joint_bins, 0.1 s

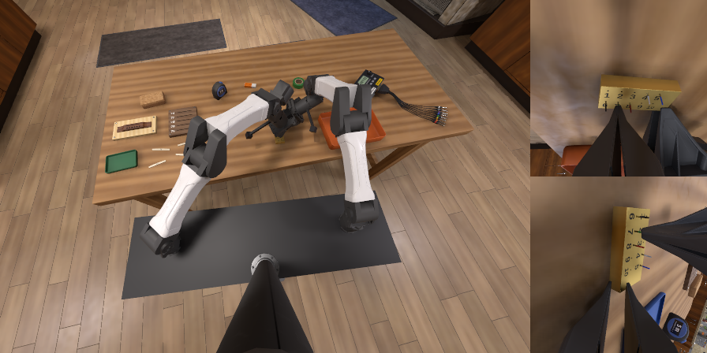R joints 2 67 53 60 39 3, 515 -148 16, -3 78 -63, 3 63 78, 15. L joints 45 63 43 47 76 -27, 457 -126 33, 13 -48 -87, 96 26 0, 0. Camera 10 -6 681, 38 -4 -93, -12 -99 0

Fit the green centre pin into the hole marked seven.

128 128 128 128 128 128 47 128 128 127 129 128 128 0
